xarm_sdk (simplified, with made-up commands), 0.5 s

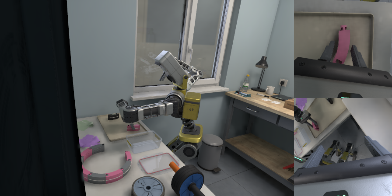R 240 -267 329, 38 40 -83, 37 -89 -26, 110. L 335 171 38, -38 -22 -90, -51 86 0, 45. Base. Camera -124 1368 705, 27 -91 -32, -95 -31 6
right.set_servo_cartesian([239.6, -266.7, 329.0, -162.4, -29.4, 13.5])
right.set_gripper_position(850)
left.set_servo_cartesian([335.3, 170.8, 37.6, 179.9, -26.1, -149.5])
left.set_gripper_position(349)
base.move(0.0, 0.0, 0.0)

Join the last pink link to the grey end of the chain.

right.set_servo_cartesian([239.7, -266.6, 329.5, -162.4, -29.3, 13.5])
left.set_servo_cartesian([335.4, 170.7, 37.8, 179.9, -26.1, -149.5])
left.set_gripper_position(0)
base.move(-0.2, 0.0, 0.0)
